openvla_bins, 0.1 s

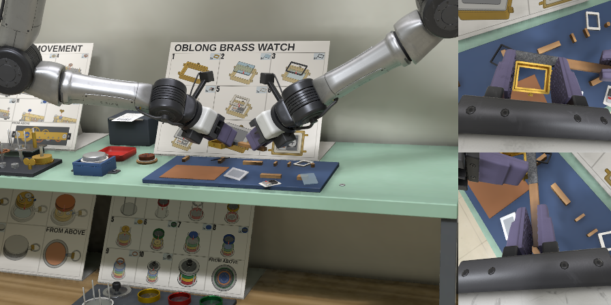R 61 -28 1657, -52 43 74, 74 -22 64, 11. L -17 -39 1716, 64 40 65, 65 16 -74, 45. Base. Camera 1331, -5 -97 -25

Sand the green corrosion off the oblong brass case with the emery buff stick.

128 128 128 128 128 128 0 128 128 128 128 128 128 95 128 128 128
